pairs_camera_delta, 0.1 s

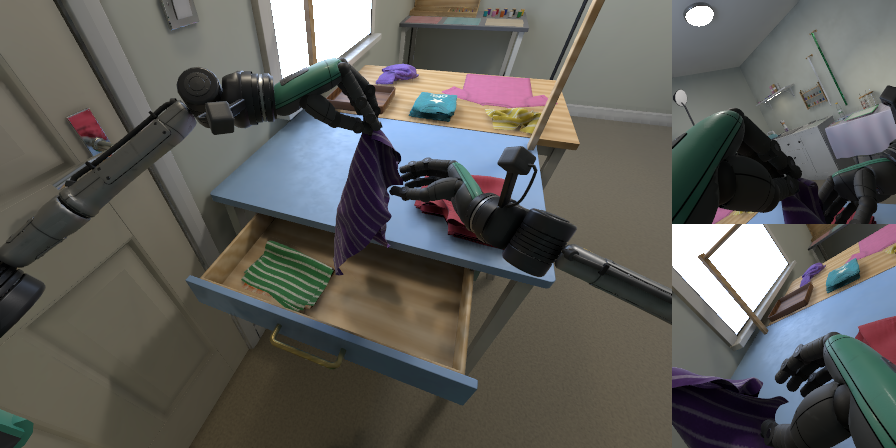R 115 -73 510, -84 -7 54, 44 -66 61, 38, tips 15 20 125, 21 74 126, 4 74 126, -13 74 122, -28 76 109. L 50 -143 422, 79 44 44, -59 72 35, 0, tips 14 -40 125, 22 -49 125, 4 -48 126, -12 -47 122, -28 -49 109. Base. Head 14 36. Camera 1277, -4 -72 -69

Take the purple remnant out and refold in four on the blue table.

R: position x=-11 y=-2 z=+6 rotation rx=+0.0 ry=+0.0 rz=+0.1 grip=-1 thumb thumb_x=+0 thumb_y=+0 thumb_z=-1 index index_x=+0 index_y=+0 index_z=-1 middle middle_x=+0 middle_y=+0 middle_z=-1 ring ring_x=+0 ring_y=+0 ring_z=+0 little little_x=+0 little_y=+0 little_z=+0 | L: position x=+0 y=+0 z=+0 thumb thumb_x=+3 thumb_y=-22 thumb_z=-9 index index_x=-3 index_y=+11 index_z=-4 middle middle_x=+1 middle_y=+7 middle_z=-4 ring ring_x=+0 ring_y=+0 ring_z=+0 little little_x=+0 little_y=+0 little_z=+0 | base forward=+0 left=+0 turn_left=+0.0
